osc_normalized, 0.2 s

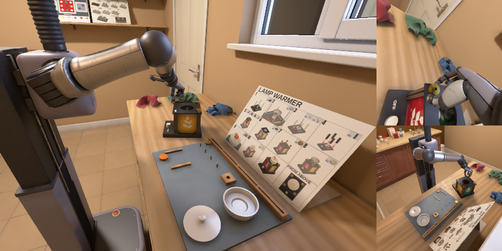R 492 107 151, 1 -1 -100, 86 52 0, 16, tips 15 19 104, 16 58 106, 6 38 53, -9 37 47. Base. Camera 232 -715 458, 33 82 -47, 93 -36 2

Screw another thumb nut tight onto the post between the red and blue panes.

[0.012, -0.060, 0.007, 0.002, 0.006, -0.001, 0.41, -0.004, -0.012, 0.000, -0.006, 0.018, 0.000, 0.000, 0.002, 0.028, 0.000, -0.004, 0.020, 0.000, 0.000, 0.000]
